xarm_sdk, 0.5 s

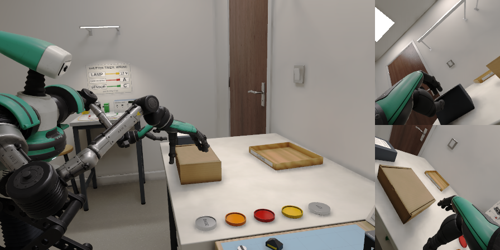R 604 -127 131, 15 9 -99, 85 49 17, 96, tips 15 -11 123, 21 104 125, 4 105 125, -13 104 122, -28 103 103. L 515 351 78, 90 11 -42, -42 -5 -91, 19, tips 15 -30 124, 24 -64 126, 6 -64 125, -10 -40 66, -21 -39 60. Base. Camera 585 -969 407, 3 98 -21, 100 -4 -4
right.set_servo_cartesian([603.5, -127.5, 130.9, 170.1, 0.0, 119.8])
right.set_gripper_position(850)
right.move_thumb(15.1, -10.8, 123.4)
right.move_index(20.9, 104.2, 124.6)
right.move_middle(4.4, 105.1, 125.0)
right.move_ring(-12.6, 104.5, 122.0)
right.move_little(-28.2, 102.7, 103.2)
left.set_servo_cartesian([515.0, 351.0, 78.1, -114.7, 0.1, -83.0])
left.set_gripper_position(170)
left.move_thumb(14.6, -29.7, 124.1)
left.move_index(23.9, -63.7, 125.7)
left.move_middle(6.3, -64.0, 125.1)
left.move_ring(-9.8, -40.4, 66.1)
left.move_little(-21.4, -39.1, 59.5)
base.move(0.0, 0.0, 0.0)

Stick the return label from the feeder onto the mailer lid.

right.set_servo_cartesian([603.5, -127.5, 130.8, 170.1, 0.0, 119.8])
right.move_thumb(15.0, -10.0, 123.9)
right.move_index(20.8, 104.1, 124.0)
right.move_middle(4.3, 104.9, 125.0)
right.move_ring(-12.6, 104.6, 122.0)
right.move_little(-28.4, 103.0, 103.1)
left.set_servo_cartesian([540.0, 356.2, 77.0, -114.7, 0.1, -82.9])
left.set_gripper_position(89)
left.move_thumb(14.6, -33.7, 124.1)
left.move_index(23.9, -57.3, 125.7)
left.move_middle(6.3, -59.0, 125.1)
left.move_ring(-9.8, -40.4, 66.2)
left.move_little(-21.2, -39.2, 59.9)
base.move(0.0, 0.2, 0.0)
